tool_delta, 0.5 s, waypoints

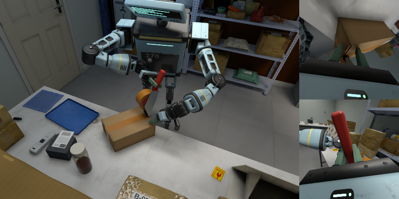R 60 650 839, 47 0 -88, -80 -42 -43, 22. L 43 862 759, -69 70 19, -67 -51 -54, 41. Base. Camera 1729, 2 67 74, 100 -2 0

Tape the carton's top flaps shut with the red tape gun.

R505463501501499488478 L501496508503500499499 B500500500
